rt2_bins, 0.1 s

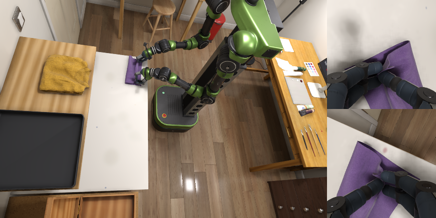R 499 -81 829, 50 -1 -87, -76 -47 -44, 0, tips 0 -6 142, 12 8 144, -12 7 145. L 506 101 828, 50 2 -87, 77 -47 44, 0, tips 0 4 140, 12 -7 144, -12 -7 144. Base. Camera 644 854 2041, -24 -40 -89, -97 3 25

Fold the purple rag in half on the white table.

0 127 128 128 128 128 130 255 128 128 128 128 128 128 128 128 128 126 128 128 128 128 128 255 128 128 128 128 128 128 128 128 128 128 128 128
